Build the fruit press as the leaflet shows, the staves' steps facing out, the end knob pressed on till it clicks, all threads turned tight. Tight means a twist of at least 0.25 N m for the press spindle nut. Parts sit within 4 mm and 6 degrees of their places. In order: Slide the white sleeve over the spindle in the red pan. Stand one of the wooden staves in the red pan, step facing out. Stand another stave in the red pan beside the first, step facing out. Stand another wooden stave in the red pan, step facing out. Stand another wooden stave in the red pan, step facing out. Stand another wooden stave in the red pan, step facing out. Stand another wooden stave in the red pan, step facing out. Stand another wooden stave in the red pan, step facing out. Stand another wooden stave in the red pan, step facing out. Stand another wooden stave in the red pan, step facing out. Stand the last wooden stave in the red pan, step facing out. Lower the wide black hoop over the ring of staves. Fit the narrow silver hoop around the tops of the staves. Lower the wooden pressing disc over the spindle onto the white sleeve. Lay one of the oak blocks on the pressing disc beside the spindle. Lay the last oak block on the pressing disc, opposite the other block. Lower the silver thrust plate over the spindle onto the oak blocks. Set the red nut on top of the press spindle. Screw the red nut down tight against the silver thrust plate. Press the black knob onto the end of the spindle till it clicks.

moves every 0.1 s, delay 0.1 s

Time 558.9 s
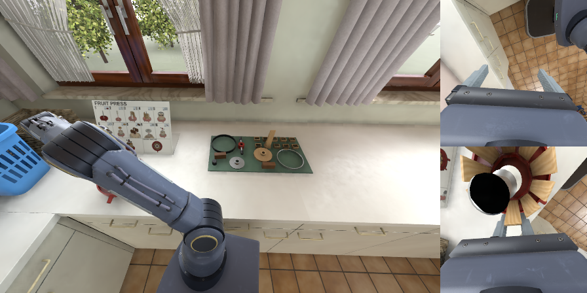C546 R369627340501600500557500418027e435553301 L375572216500600500589500454110e436538174 E422546

R501505500
hold
R501499499501500500500
hold
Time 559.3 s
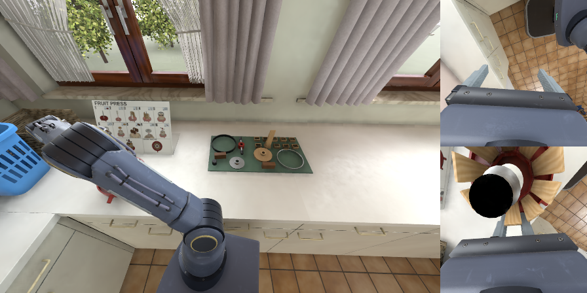C546 R369631340501600500557500418027e434554301 L375572216500600500589500454110e436538174 E422546

hold
R501500500500500500510
R501500500500500500506
hold
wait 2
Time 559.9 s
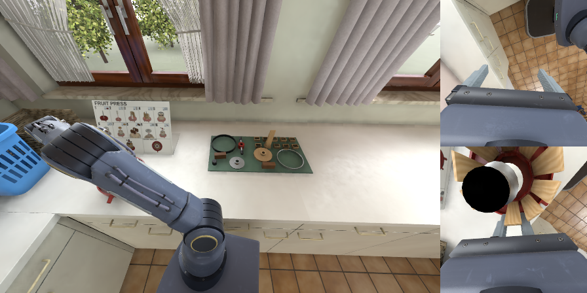C546 R369631340501600501557500418027e434554300 L375572216500600500589500454110e436538174 E422546

R502499500
hold
hold
hold
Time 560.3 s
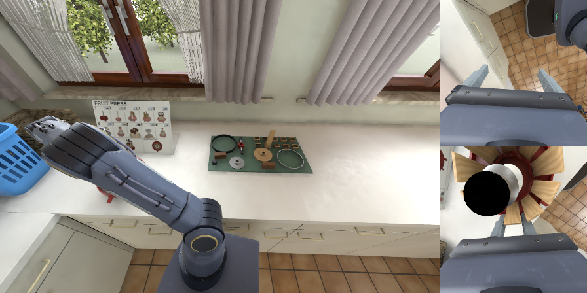C546 R369631340501600501557500418033e434554300 L375572216500600500589500454110e436538174 E422546

R496493496
R491487493500500500509
R487480493
R487475498
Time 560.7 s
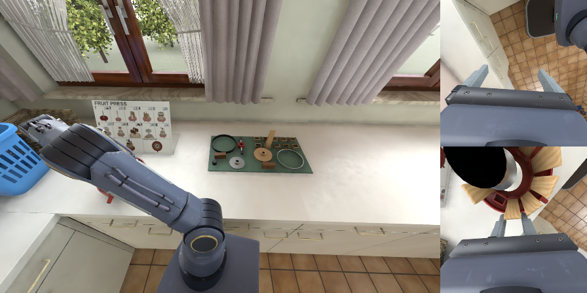C546 R367628338501600501557500418033e433555300 L375572216500600500589500454110e436538174 E422546

R492466513
R501459529
R515457541500499499500
R528460547501499499500
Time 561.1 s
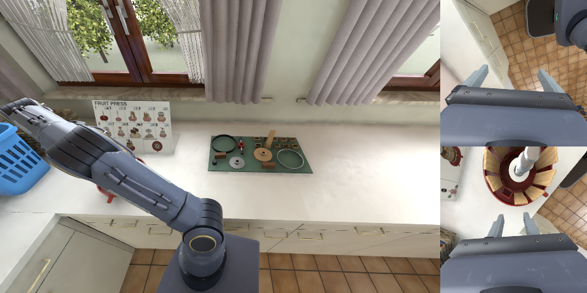C546 R363615344501600501557500418042e431558304 L375572216500600500589500454110e437538174 E422546

R538467546501499499500
R546473544502498498500
R553479543502498497500
R557484541502498497500
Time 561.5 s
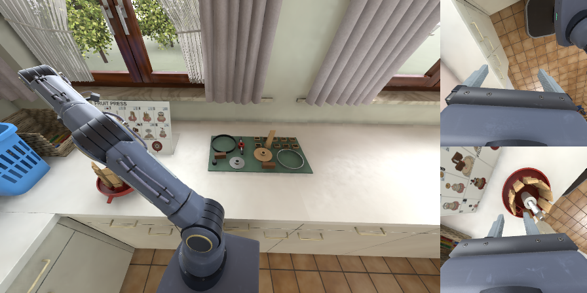C546 R378600363503600503559500419042e437557314 L375572216500600500589500454110e437538174 E422546

R559488540503497497500
R559492538503497496500
R560495537504496495500
R560497538504496495500
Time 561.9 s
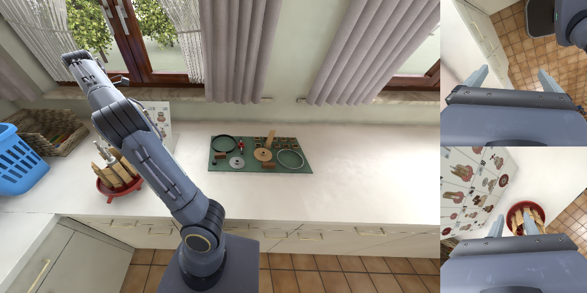C546 R402595380508600506562500421042e448550319 L375572216500600500589500454110e436538174 E422546

R560498539505495494500
R558499540506494493500
R559500543508493492500
R556500544510491491500
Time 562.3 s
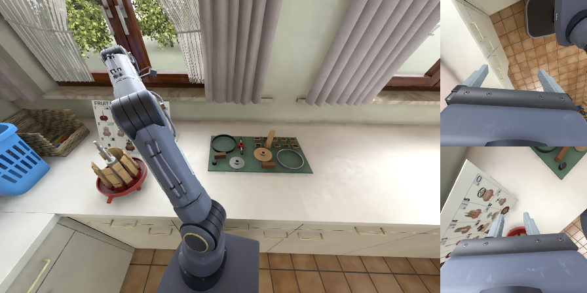C546 R427595398515598514568500426042e457547322 L375572216501600500589500454110e436538174 E422546

R555500548513489489500
R552499552516486487500
R547498556521482485500
R540495557526479484500
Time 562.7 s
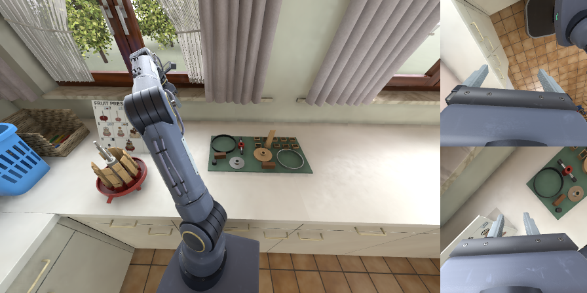C546 R450595418526590534579500438042e462546325 L375572216500600500589500454110e436538174 E422546

R528492550530478485500
R519491543533477486500
R509491534532478490500
R503493525528480494500
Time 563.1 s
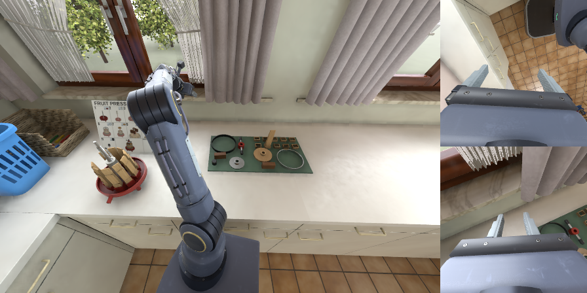C546 R464593441527561574594500466042e466543322 L375572216500600500589500454110e436538174 E422546

R499494519525481496500
R497493516521484497500
R496493516515489499500e452536511
R499495520509494500500e480525519
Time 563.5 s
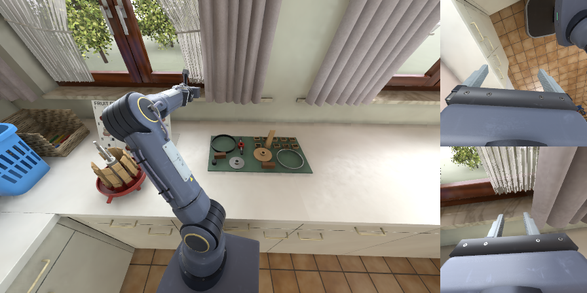C546 R465591450508528596600500492042e449550321 L375572216500600500589500454110e436538174 E422546

R503497524e500515522
R502499525e509509522
R501499520
R501498515
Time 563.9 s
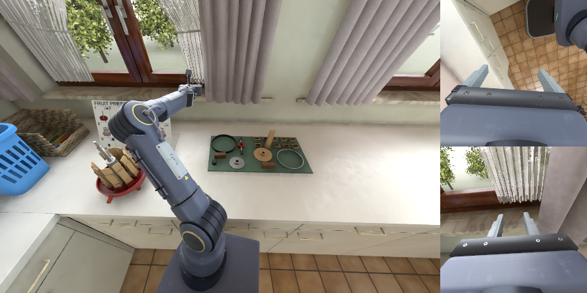C546 R465590460503521598600500497042e447558329 L375572216500600500589500454110e436538173 E422546

hold
R501498500
hold
hold
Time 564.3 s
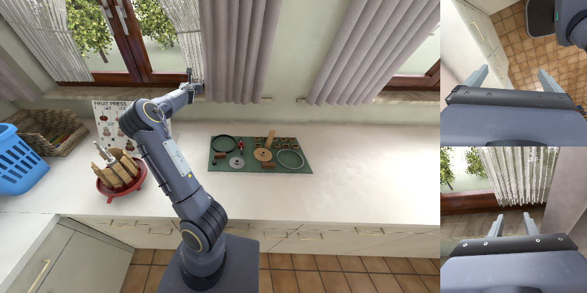C546 R465590465503521598600500497042e449559332 L375572216500600500589500454110e436538173 E422546

R501499499
hold
R506499498
R511499498
R516498498
R518498498
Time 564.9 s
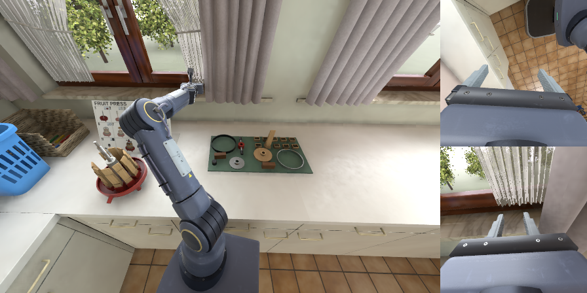C546 R467590465503521598600500497042e450558333 L375572216500600500589500454110e436538173 E422546

R521498498
R524499498
R529499498
R531499497e510498505
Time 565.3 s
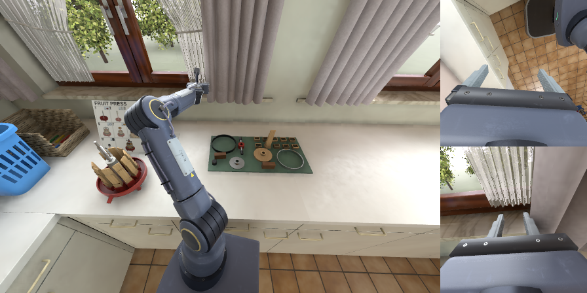C546 R475590464503521598600500497042e454557334 L375572216501600500589500454110e436538174 E422546

R531499497e510499505
R531499497e512499505
R531499497
R529499497
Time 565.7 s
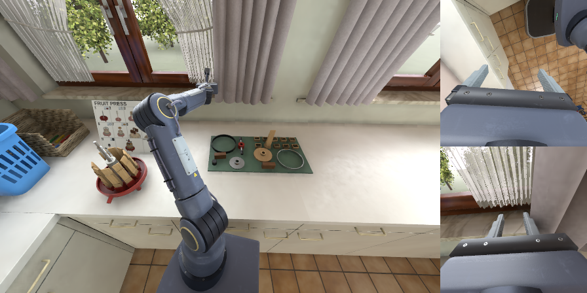C546 R487590464503521598600500497042e459556336 L375572216501600500589500454110e436538173 E422546

R525499497
R520498498
R514498498
R512498498
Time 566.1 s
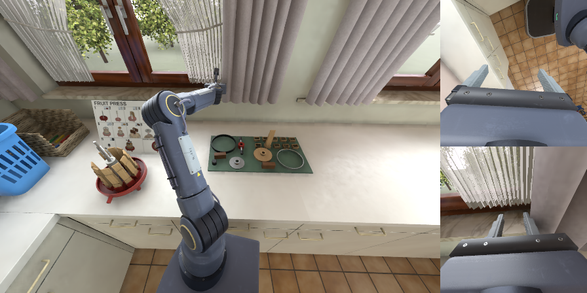C546 R497590464503521598600500497042e464555338 L375572216500600500589500454110e436538174 E422546

R508499498
hold
hold
R505498498
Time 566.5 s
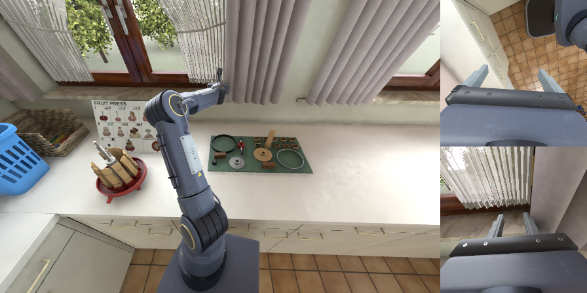C546 R500590464503521598600500497042e465555339 L375572216500600500589500454110e436538174 E422546

R509498498
R511498498
R511498498
hold
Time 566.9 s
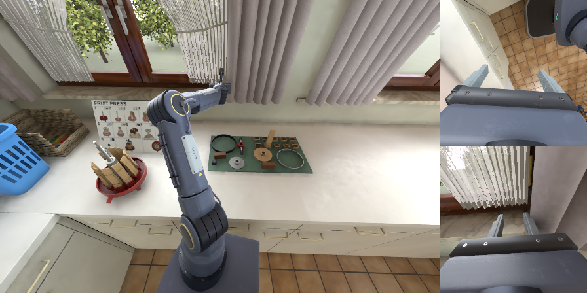C546 R503590463503521598600500497042e466555339 L375572216500600500589500454110e436538173 E422546

hold
hold
R499499491e494498496
R497499483
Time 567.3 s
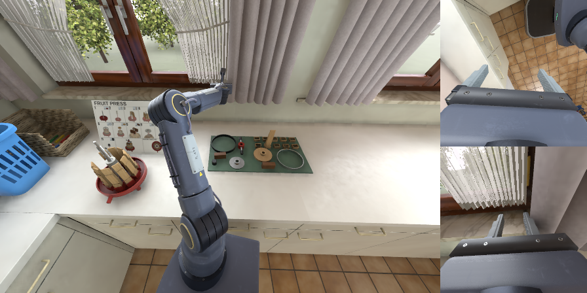C546 R503590463503521598600500497042e467555339 L375572216500600500589500454110e436538173 E422546

R495499474
R495498468
R497499463500501500500e494482472
R500500462498504500500e490485471
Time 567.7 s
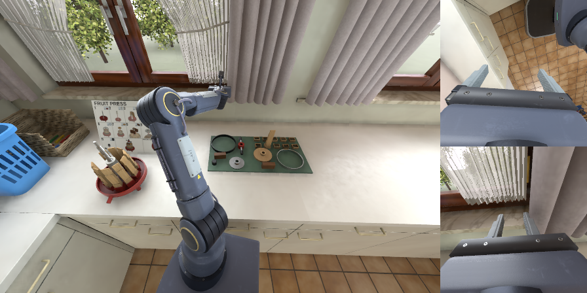C546 R501590452503521598600500497042e464550332 L375572216500600500589500454110e436538173 E422546

R504503473493514501500e482493476
R509506485489524503500e485497483
R510505491488530503500e504492488
R513504490488533504500e521489496
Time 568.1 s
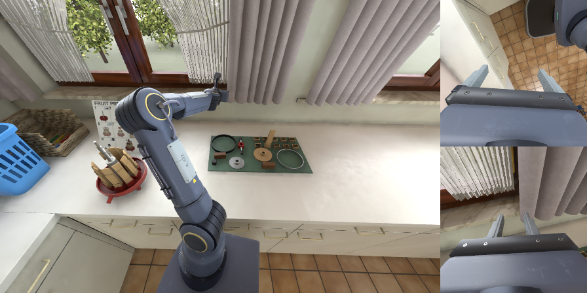C546 R504592442526532591596501472042e459546322 L375572216501600500589500454110e436538174 E422546

R514505487488534507500e519496507
R513507485488535508500
R513510482487539512500
R514513478487545516500
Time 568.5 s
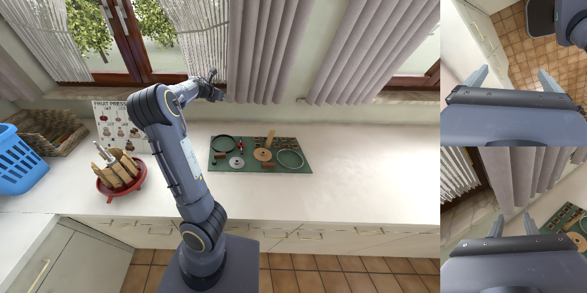C546 R509595437561551561570501429042e465545324 L375572216500600500589500454110e436538174 E422546

R515516474490549519500
R515519472493550521500
R517520471497551523500
R520521471501552523500
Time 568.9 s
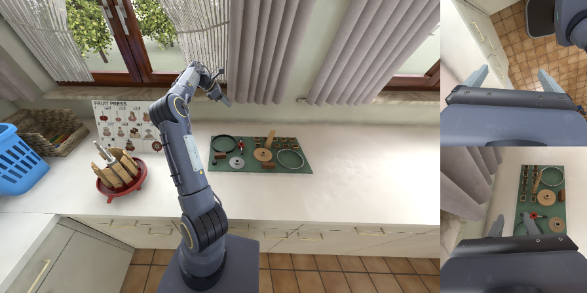C546 R514602426566575505506501400042e465560343 L375572216500600500589500454110e436538173 E422546

R523521471505550521500
R526522471509549520500
R531523472512548517500
R537524475514545514500
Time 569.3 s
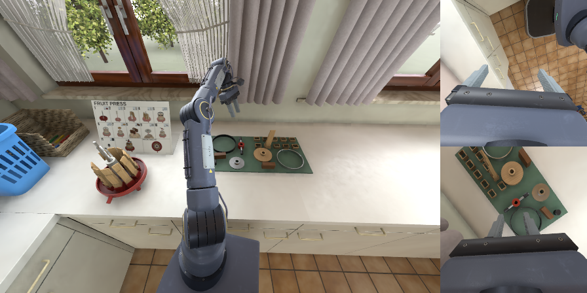C546 R524611415530592476438500422042e482570355 L375572216500600500589500454110e436538173 E422546

R545523479515542511500
R552521482515538508500
R558516489513533505500
R563510496512528503500
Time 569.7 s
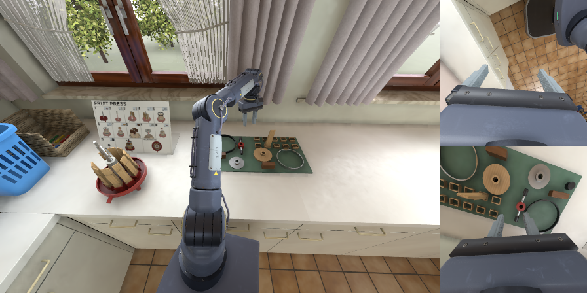C546 R543621407504599486404500471042e493565352 L375572216501600500589500454110e436538174 E422546

R563503503510521501500
R558496507507515500500
R544495505505509500500
R528500501503504500500
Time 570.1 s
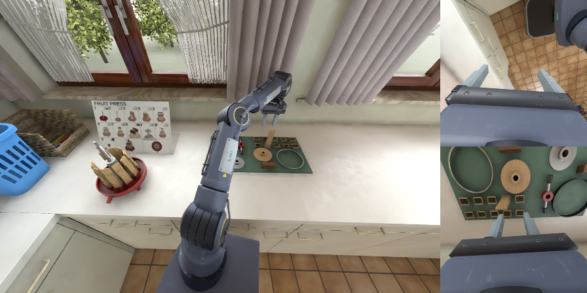C546 R568622409500600498400500500042e513573354 L375572216501600500589500454110e435538174 E422546

R513504500
R505508499
R500508499
hold
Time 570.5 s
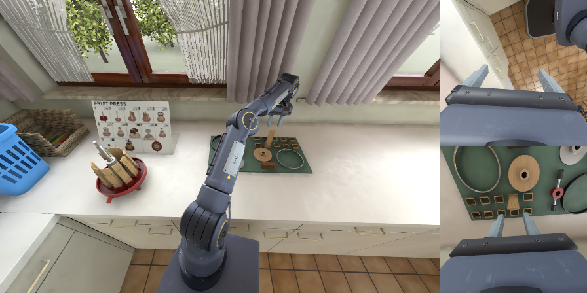C546 R573624409499600500400499502042e520578353 L375572216500600500589500454110e435538173 E422546

hold
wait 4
R499499499500501500500
hold
hold
